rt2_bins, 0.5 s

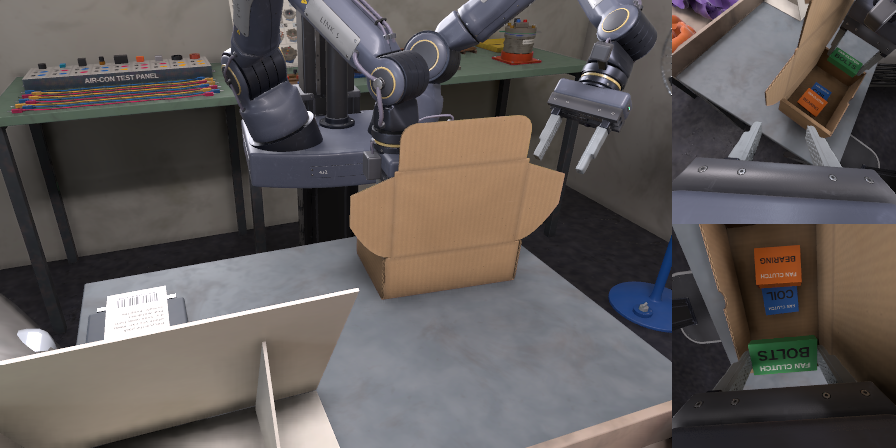R 511 -35 102, 0 0 -100, 100 -2 0, 83. L 527 242 186, 29 -55 -78, -84 -54 7, 60. Base. Camera 1225 -286 495, -86 19 -47, 22 97 -1

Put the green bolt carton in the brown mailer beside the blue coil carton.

0 129 134 69 128 128 133 36 128 128 128 128 128 128 117 128 128 128
